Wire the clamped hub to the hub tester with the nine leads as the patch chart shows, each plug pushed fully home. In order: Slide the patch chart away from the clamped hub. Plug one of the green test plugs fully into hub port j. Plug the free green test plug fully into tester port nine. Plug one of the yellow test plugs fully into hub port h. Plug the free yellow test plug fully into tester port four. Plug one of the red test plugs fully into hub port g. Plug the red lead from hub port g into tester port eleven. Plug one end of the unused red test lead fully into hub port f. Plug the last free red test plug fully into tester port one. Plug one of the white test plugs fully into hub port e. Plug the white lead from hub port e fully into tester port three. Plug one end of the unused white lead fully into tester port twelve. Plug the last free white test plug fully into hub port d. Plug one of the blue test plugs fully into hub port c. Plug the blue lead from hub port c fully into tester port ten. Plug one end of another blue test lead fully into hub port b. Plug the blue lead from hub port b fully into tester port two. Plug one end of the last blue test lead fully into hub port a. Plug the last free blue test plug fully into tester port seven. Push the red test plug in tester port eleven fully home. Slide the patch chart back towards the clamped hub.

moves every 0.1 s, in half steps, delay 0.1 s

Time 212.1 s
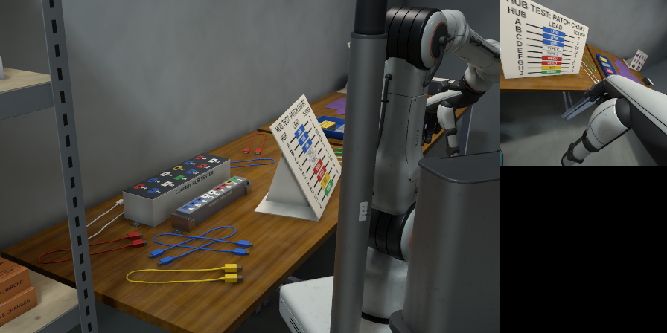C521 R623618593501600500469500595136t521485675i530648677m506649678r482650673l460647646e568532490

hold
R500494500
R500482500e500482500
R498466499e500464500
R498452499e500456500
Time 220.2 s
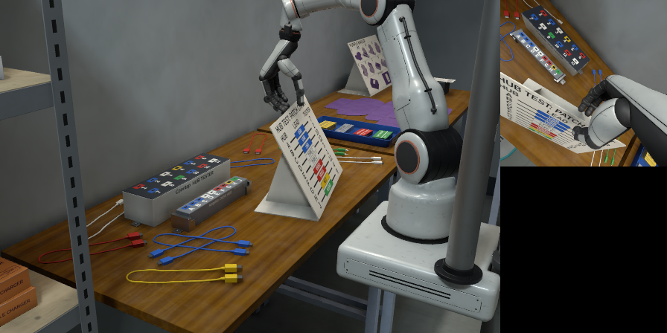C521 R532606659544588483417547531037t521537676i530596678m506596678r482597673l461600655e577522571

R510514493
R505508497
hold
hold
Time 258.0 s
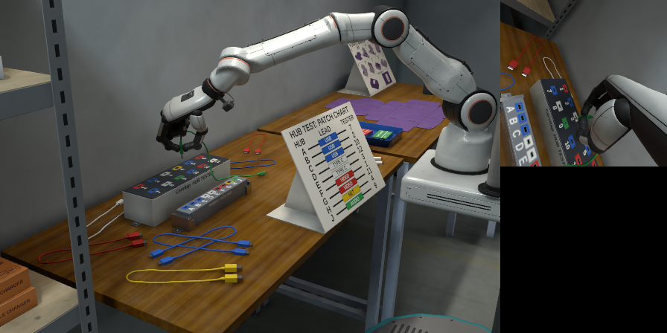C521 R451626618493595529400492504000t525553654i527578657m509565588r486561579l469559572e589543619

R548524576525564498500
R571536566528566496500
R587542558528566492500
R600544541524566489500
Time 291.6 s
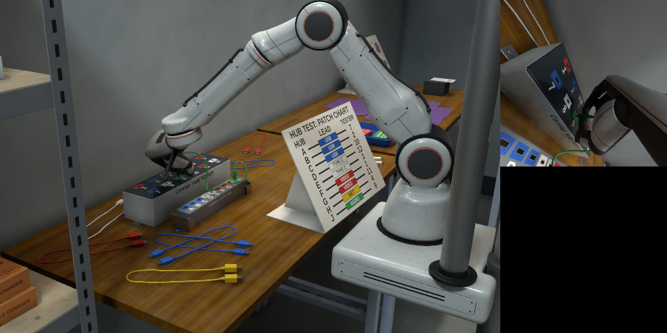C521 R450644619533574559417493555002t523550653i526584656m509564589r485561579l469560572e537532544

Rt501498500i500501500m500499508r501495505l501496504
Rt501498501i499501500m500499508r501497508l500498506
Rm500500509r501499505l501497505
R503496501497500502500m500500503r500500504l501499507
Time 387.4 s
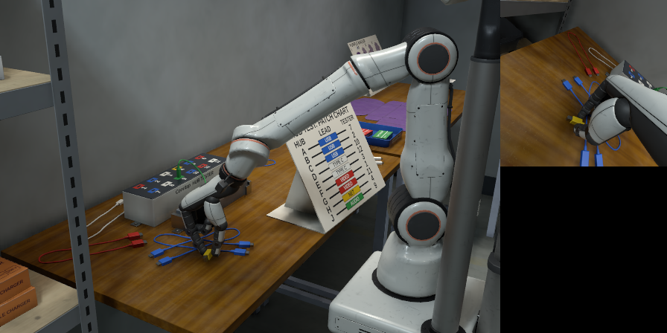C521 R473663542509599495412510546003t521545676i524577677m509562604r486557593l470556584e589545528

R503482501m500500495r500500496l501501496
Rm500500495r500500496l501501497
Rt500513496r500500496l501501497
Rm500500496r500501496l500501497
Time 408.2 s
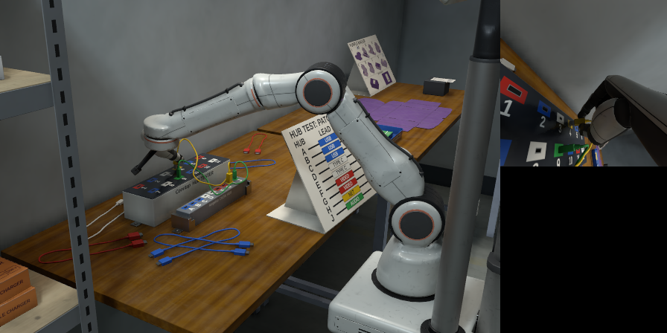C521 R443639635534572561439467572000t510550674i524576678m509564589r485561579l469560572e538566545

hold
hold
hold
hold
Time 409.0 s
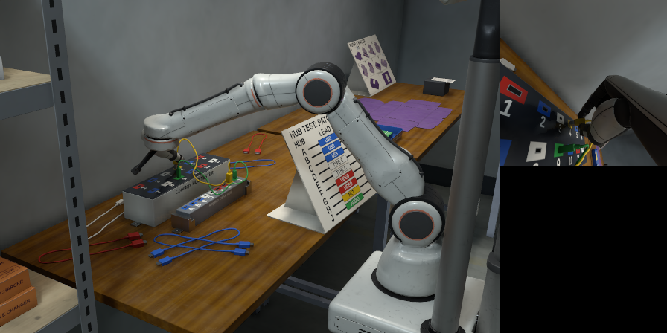C521 R443639635534572561439467572000t510550674i524576678m509564589r485561579l469560572e538566545

hold
hold
hold
Rt505514496
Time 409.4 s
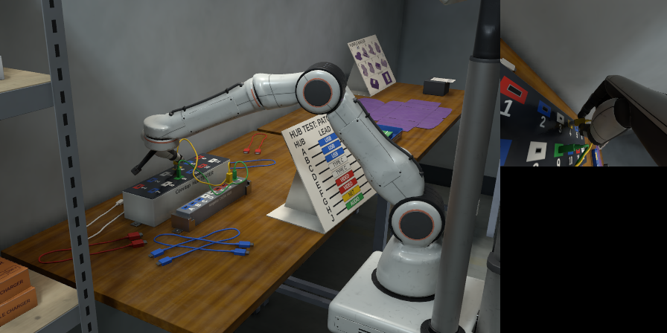C521 R443639635534572561439467572000t510550674i524576678m509564589r485561579l469560572e538566545

hold
R503496501
R504494502
R505494504
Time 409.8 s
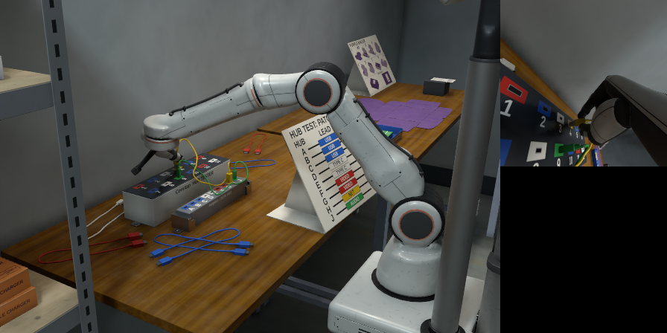C521 R443639635534572561439467572000t509550674i524576678m509564589r485561579l469560572e538566545

R506496506
R506500506
R505502504
R504502502
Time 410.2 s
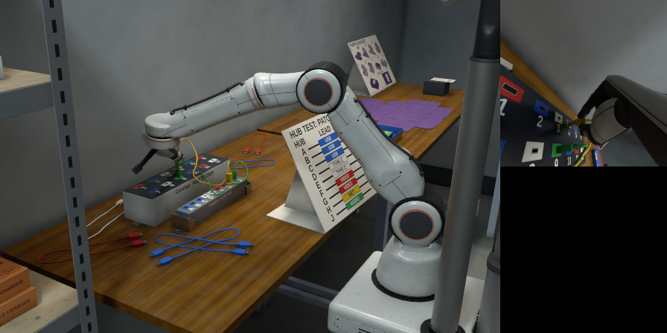C521 R443639636534572561439467572000t509550674i524576678m509564589r485561579l469560572e539566545

R504502502
R504502502
hold
hold
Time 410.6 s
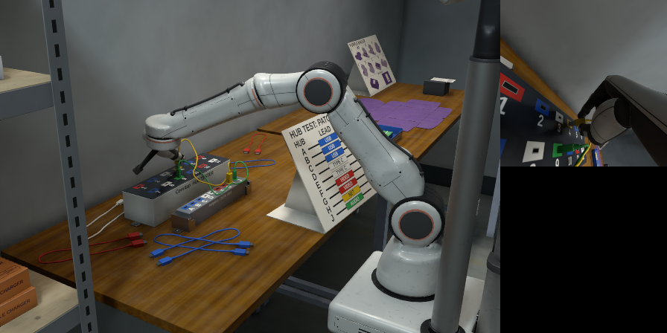C521 R443639636534572561439467572000t509550674i524576678m509564589r485561579l469560572e539566545

R504500502500494500500
R504500502500490500500
R504502502
R504502502498498501500
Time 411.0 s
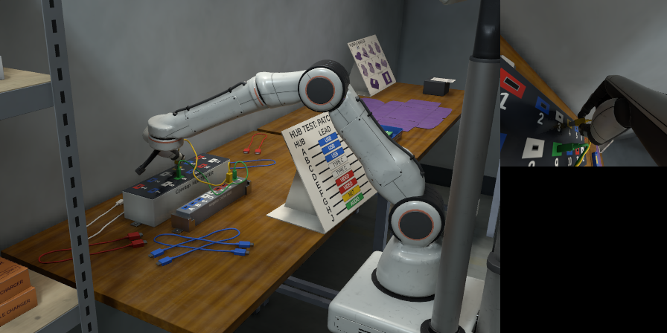C521 R443639636531572562436467570000t509550674i524576678m509564589r485561579l469560572e541564545

R504504502
R503506501
hold
R503504501500500500500t507512497i503485495
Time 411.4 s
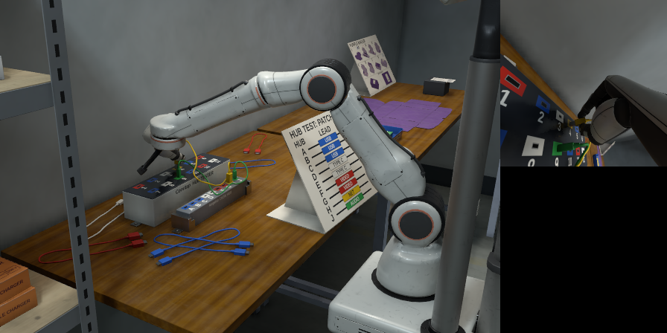C521 R443639636530572562436467570000t509551674i524576678m509564589r485561579l469560572e540564545

R506504501
hold
hold
R503502501495500503500
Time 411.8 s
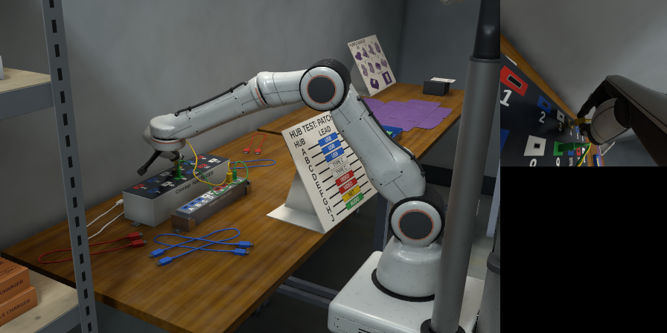C521 R443640636530572562436467569000t510551674i525576678m509564589r485561579l469560572e541564545

R504502499490500507500
R504502499484500508500
R503502498481500511500
R503502498477502513500
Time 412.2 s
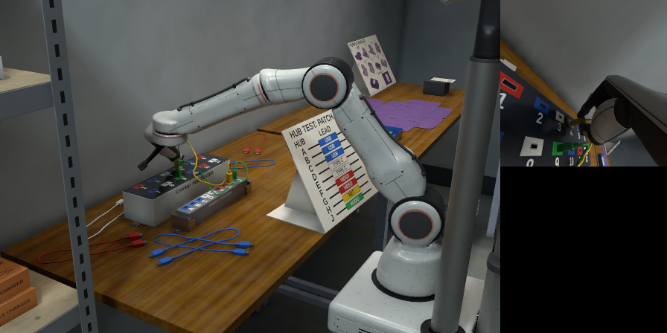C521 R443640636527578556438470572000t510551674i525576678m509564589r485561579l469560572e543563546

R504502499476502514500
R503500501476500514500
R503500501480500513500
R503500501487500509500
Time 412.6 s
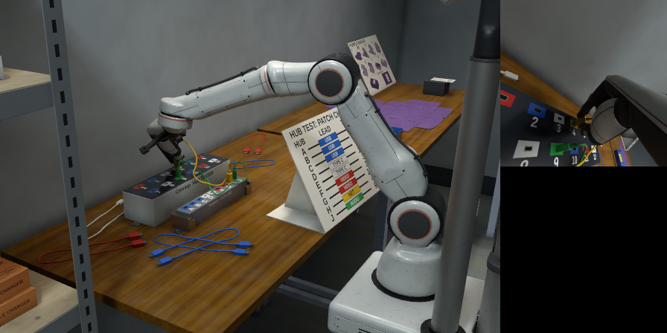C521 R443640635519589542441476577000t509551674i525576678m509564589r485561579l469560572e547561547

R503500501495500503500
Rt513514497i501483493
hold
hold
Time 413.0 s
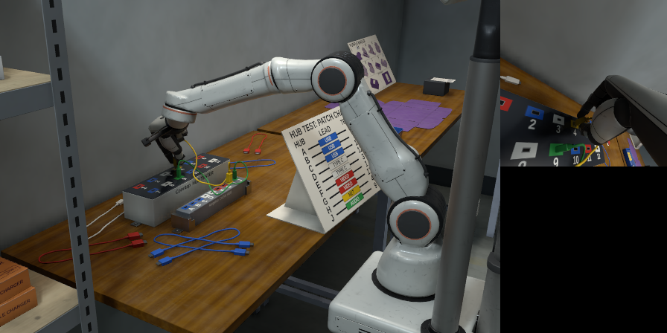C521 R443640635517591539442477578000t509551674i524576678m509564589r485561579l469560572e547560548

hold
hold
hold
R502502499498500501500
R503502501487502506500
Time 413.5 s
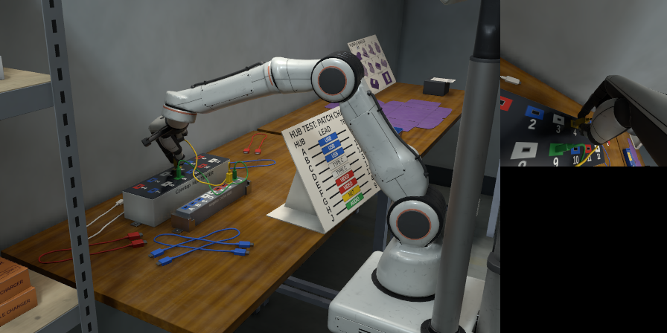C521 R443640635517591539442477578000t509551674i524576678m509564589r485561579l469560572e547560548

R504502502477504513500
R505504504474504515500
R506504501474502515500
R504504499479502512500
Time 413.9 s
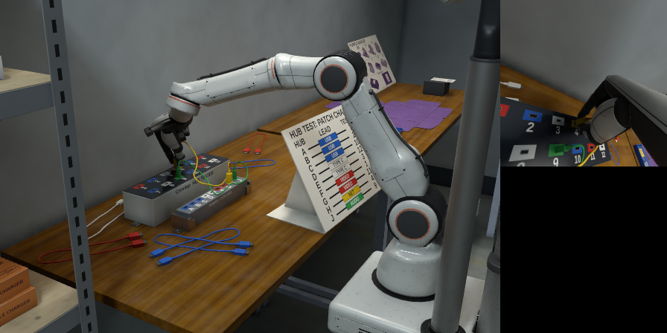C521 R443641635510596525445485582000t510550674i523576678m509564589r485561579l469560572e550559550

R503506501484502508500
hold
R503502501497500502500
hold
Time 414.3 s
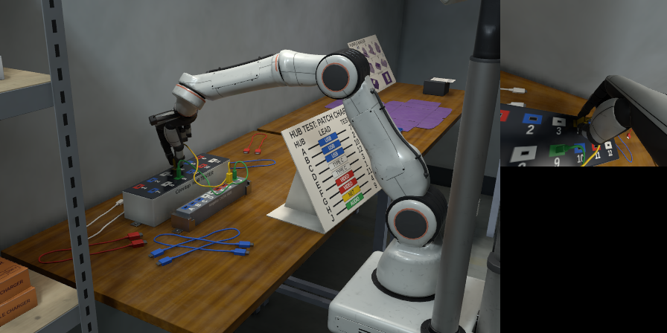C521 R443641635505599516446490584000t513548675i523576678m509564589r485561579l469560572e551559551

hold
hold
R502500499i503483494
R502498499t508515496i502487495m500499502r500500502l501499502
Rt508507499i500498498m500497506r500498506l502497504
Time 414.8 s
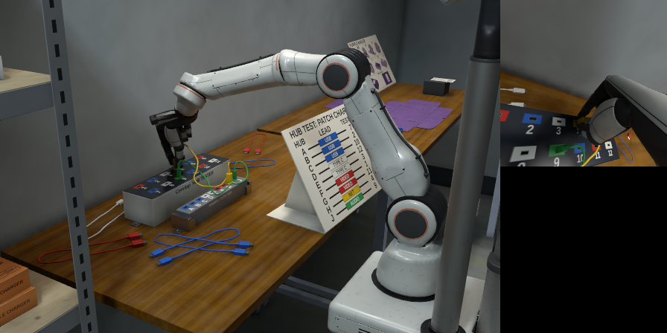C521 R443641635505599515446490584000t514548676i524576678m509564589r485561580l469560572e551559551

R502496499t507499501i498509500m500496511r501497512l502495508
R502498499t507498501i498511500m500499509r500498507l501498506
Rt507498501i498511501m500500507l500499504
Rt505500500i499506500m500501506r500500503l500500502
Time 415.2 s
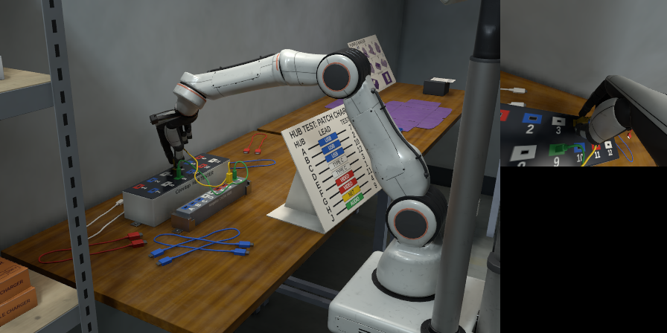C521 R443641635505599515446490584008t520545677i522586678m509561600r486558589l470556580e551559551

Rt504500500i500501500m499501507l500500503
R503496501t502501500m499501507r500500503
Rt500501500m499502506r500499502l501500503
Rt498501500
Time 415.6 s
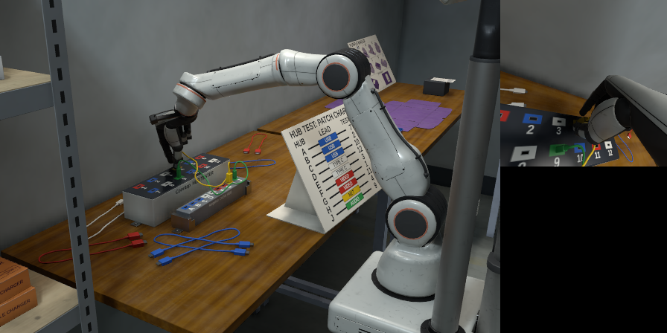C521 R443641635505599515446490584008t524545677i522587678m508562608r486557593l469555583e551559551

Rm500501502
hold
R502498499500498500500m500500499
R501492502498488497500
R503484505494478494500m500500498
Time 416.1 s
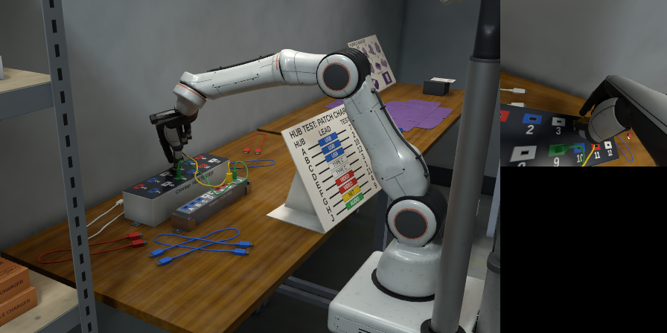C521 R443641635505599515445490583008t522546677i522587678m509563609r486557594l470555585e551559551

R504480507493472493500m500500498
R506478506493470493500m500499498
R505478504493470493500t499501499m500499498
R503478505494472494500
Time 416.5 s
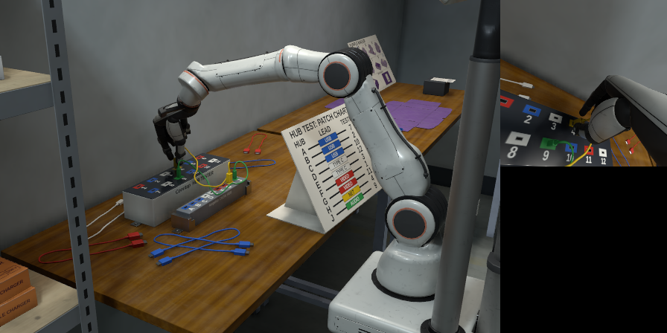C521 R444637636508599512428497570008t522545677i522587678m509563607r486557594l470555585e553559554

R502486503496484498500
hold
R502498499498500501500
hold
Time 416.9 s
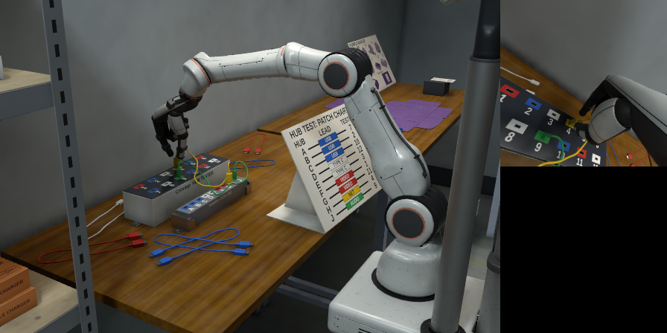C521 R444635636509599511422501562007t521546676i522587678m509562606r486557594l470555585e553560555

hold
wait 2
R503498498
hold
R503496498
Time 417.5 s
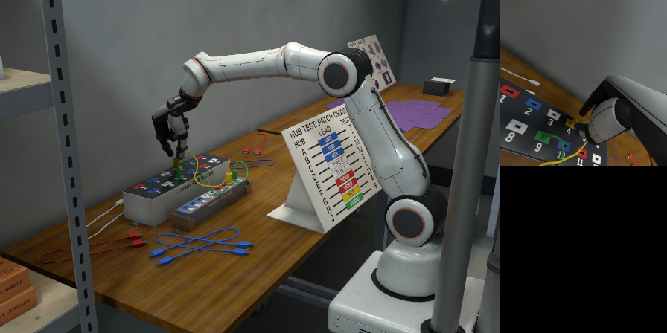C521 R444635636509599510422501562007t521546676i522587678m509562606r486557594l470555585e553560555

hold
hold
hold
R504500502t500503500i500497500
R506500501
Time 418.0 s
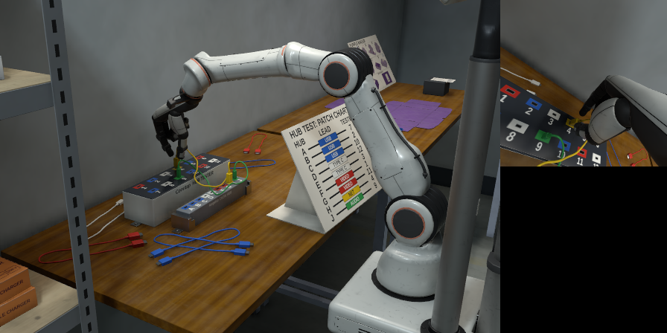C521 R444635636509599511422501562006t521547676i522586678m509562606r486557594l470555585e553559555

R506500501t500503500i500496500
Rt500503500i500496500
Rt500503500i500496500
R502498499t500503500i500496500
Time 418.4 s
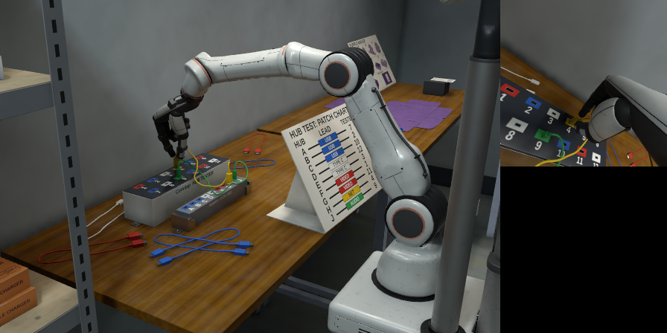C521 R445635636509599510422501562000t521551676i523581678m509562606r486557594l470555585e553559555

Rt500503500i500496500
R502500499t500503500i501496500
R502498499t500504500i500496500
Rt500501500i500499500
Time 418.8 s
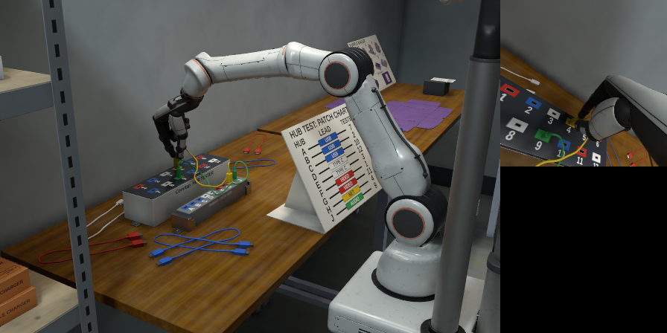C521 R445635636509599511422501562000t521553677i523578679m509562606r486557594l470555585e553559555

Rt501512497i502488496m500500497r500501498l500501498
Rt502523492i504477491m500499495r500500496l501500496
Rt504530488i506470487r500500496l501501496
Rt502523491i504477490m500500495r500500496l501501496
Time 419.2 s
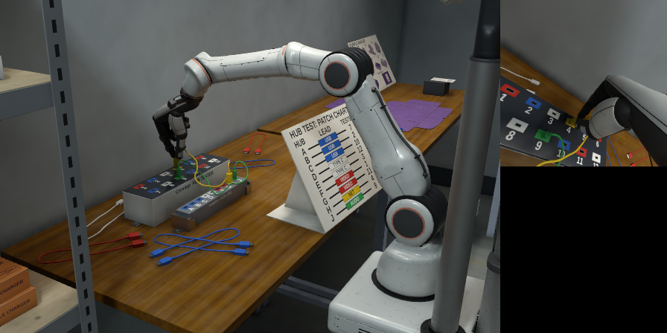C521 R444635636509599511422500562000t521555676i523575678m509561601r486557590l470556581e553559555

Rt502515495i503484494m500500495r500500496l501501496
Rt501513496i502487495r500501496
R503502501m500500496r500501496l500501497
R503506501m500500496r499501496l500501497
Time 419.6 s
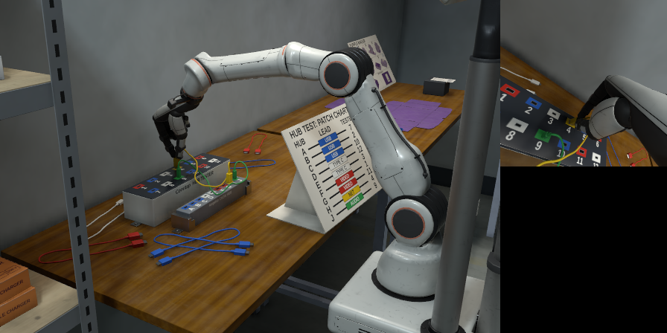C521 R444635636509599511422500562000t521554676i523576678m509561596r486557585l470557577e553559555

R503510501t502515495i503485494m500500496r499501496l500501497
R502514499t502518494i503482493m500500496r499501497l500501497
R502516499t503521493i504479492m500501497r500502497l500501498
R503520498t503524491i504476490m500501497
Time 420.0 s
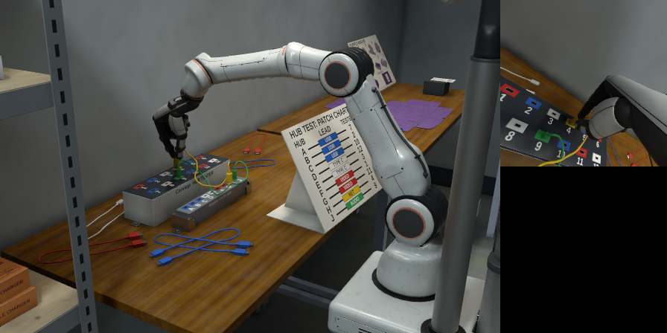C521 R444635636508599511422500562000t521555676i523576678m509562591r486559581l469559573e553559555

Rt504527490i505473489m500502498r500502499l500501499
Rt504529488i506471487r499502499
hold
Rt504530488
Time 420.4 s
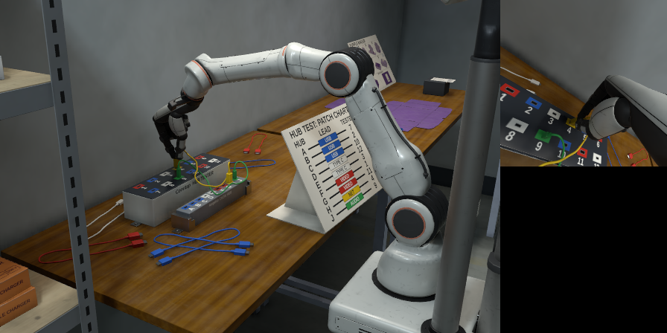C521 R444636636508599511422500562000t521555676i523575678m509564589r485561580l469560572e553559555

hold
R503518501
R503522501
R504526499
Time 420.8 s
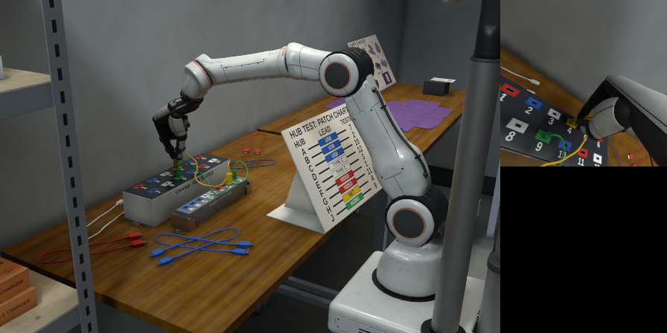C521 R444636636508599511422499562000t521555676i523575678m509564589r485561579l469560572e553559555

R504530499
R503532501
R503536501
hold
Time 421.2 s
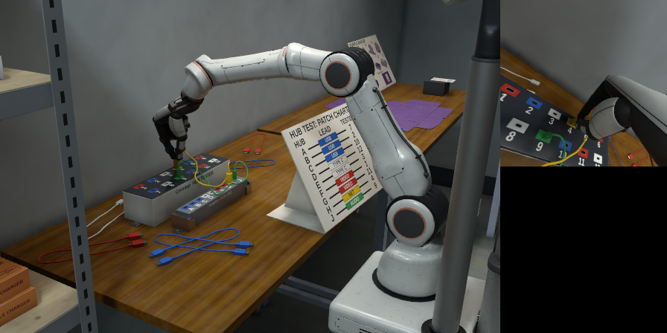C521 R444636636508599511422499562000t520555676i523575678m509564589r485561579l469560572e553559555

hold
R506538501
R506540501
R506542501
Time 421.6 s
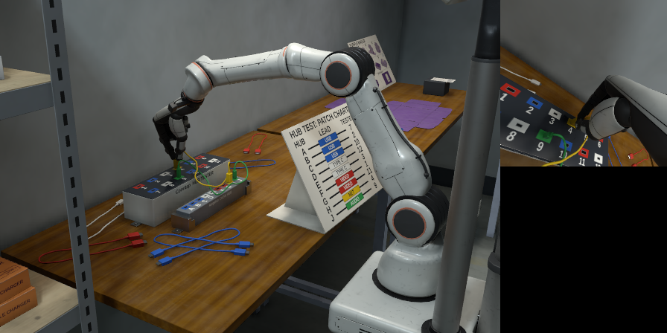C521 R444637636507599512422499562000t521555676i523575678m509564589r485561579l469560572e553559555

R506544501
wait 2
R507546503
R507550503
R507552503
R507554503
hold
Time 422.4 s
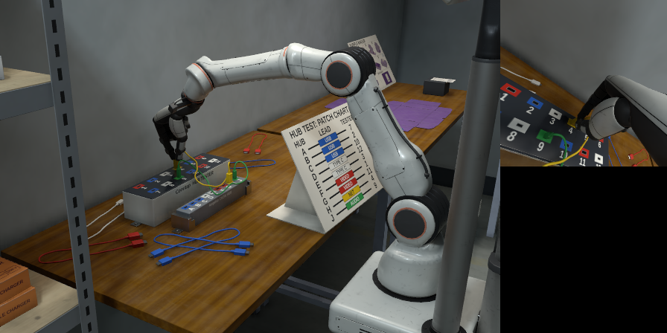C521 R444637636507599512422498562000t520554676i523575678m509564589r485561579l469560572e553559555

hold
R506532501t504526490i505475489
R507512500t503523492i504478491
R507508500t503521493i504480492
Rt503519494i504481493
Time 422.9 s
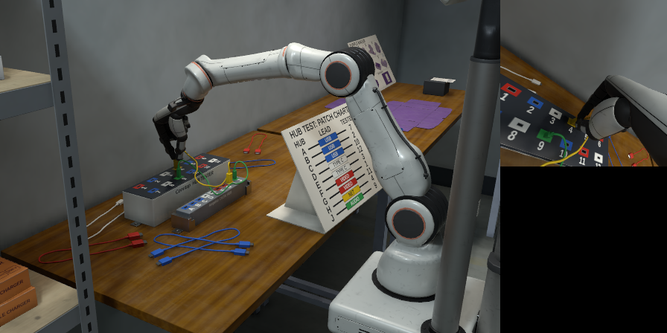C521 R444636635508599511422500562000t521554676i524575678m509564589r485561579l469560572e554559555

Ri503482493
R504510499t502518494
Rt501517494i501483493
R504506499t502511496i501490496m500500503r500499502l501499502
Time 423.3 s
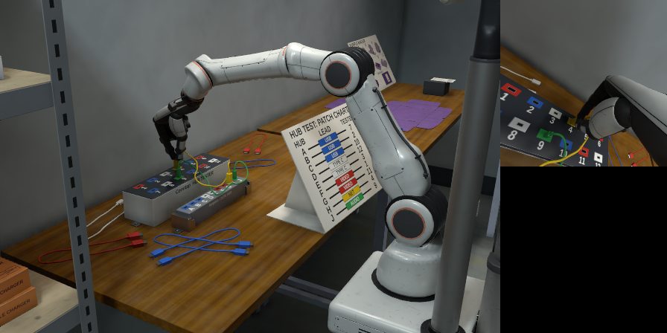C521 R444636635508599511422500562000t520554677i523575678m509564589r485561579l469560572e554559555

R504502499t502499499i500503499m500499505r500499506l502497507
Rt501491500i498512500m500498513r501496510l501498507
R506502501t501490500i498513500m500499508r500498510l500498505
Rt500491501i498513501l500499502
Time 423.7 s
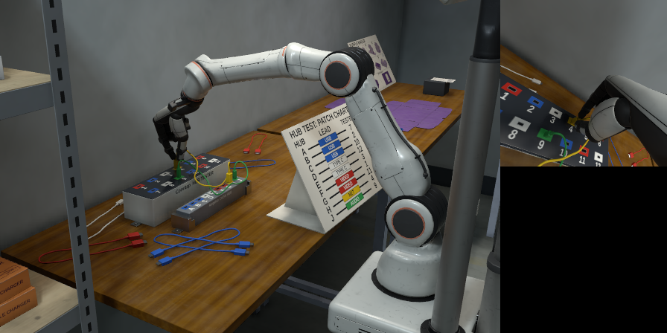C521 R445637635509599510422501562005t521547676i522585678m509562601r486557589l469557579e554559555

R503496501t500497500i499505500m500500503r500500503l500500502
R502494499i500501500m500500503r500500502l501500502
R501492497i500499500m500500503r500500502l501500502
R498488497m500500502l500500502
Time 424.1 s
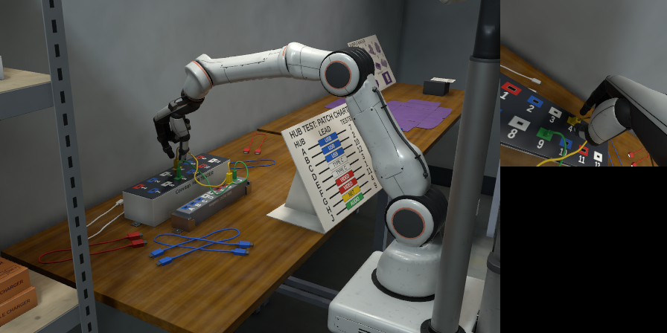C521 R445636635509599510422501562010t521544676i522589678m509563603r486557593l470556582e554559555

R497480495m500499502l500500502
R497472492
R495464489l501499501
R491448487l501499501
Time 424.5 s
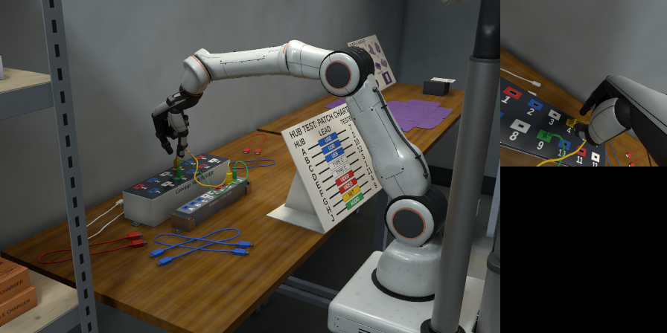C521 R444630634509599511422500562010t521544676i522589678m509562605r486557594l469556584e554559554

R491440487
R494436487
R496446491
R499468496
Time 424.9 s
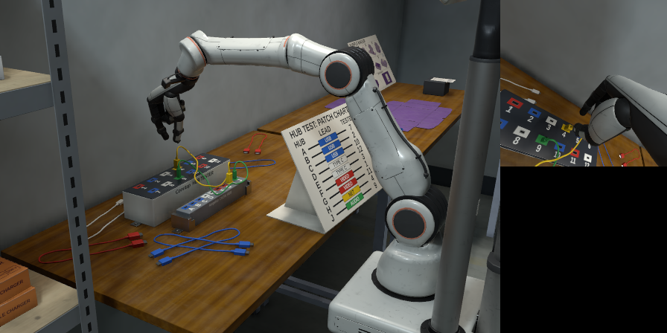C521 R442618631509599511422500562010t521544676i522589678m509562605r486557594l470555584e553559553

R502490499
hold
hold
B500499500
B500494500
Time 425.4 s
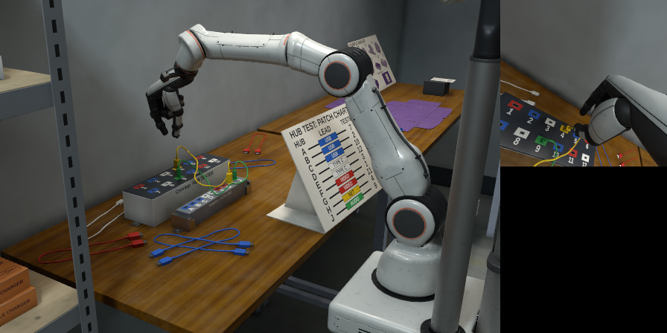C521 R442616631509599511422501562010t521544676i522589678m509562605r486557594l470555584e553559553

B500486500
R504498502 B500475500
B500464500
B500456500
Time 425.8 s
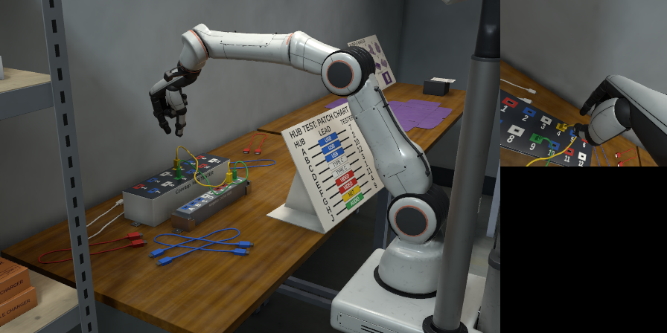C521 R446616638509599511422500562010t521544676i522589678m509562605r486557594l470555584e558559562

B500448500
B499442499
B499437499
B500434500
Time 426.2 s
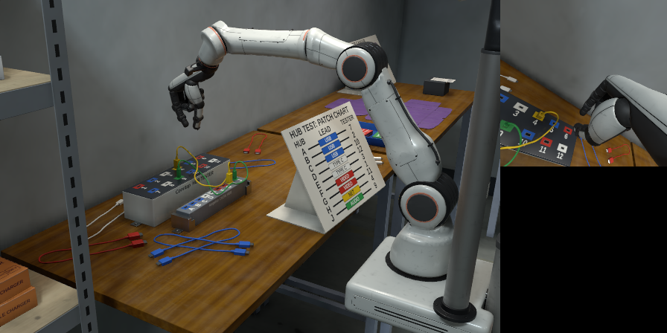C521 R459617658509599511422501562010t521544676i522589678m509562605r486557594l470555584e572559583

B500433500
B500434499
B500435499
B500438500
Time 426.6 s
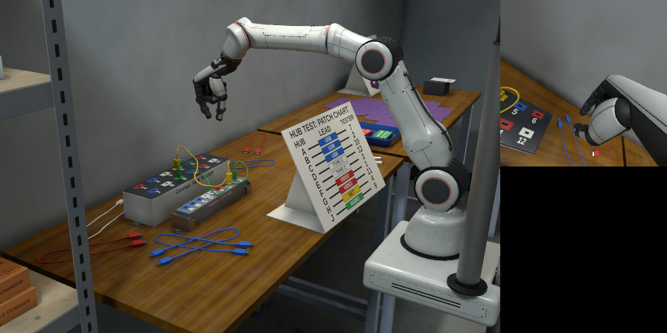C521 R475616682509599511422501563010t521544676i522589678m509562605r486557594l470555584e588559607

B499445500
B499451500
B500458499
B500468499
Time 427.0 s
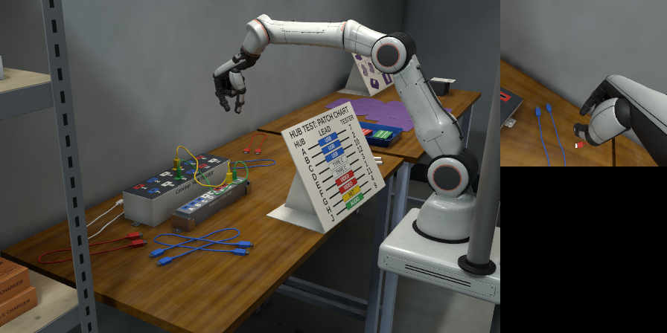C521 R488616702509599510422501562010t521544676i522589678m509562605r486557594l470555584e600559626

B500478500
B500489500
hold
hold
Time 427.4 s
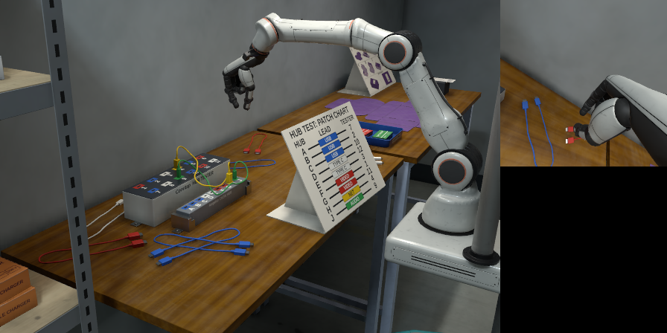C521 R493616710509599510422501563010t521544676i522589678m509562605r486557594l470555584e603559631

hold
hold
hold
R506520523498494501500t500499500i500501500
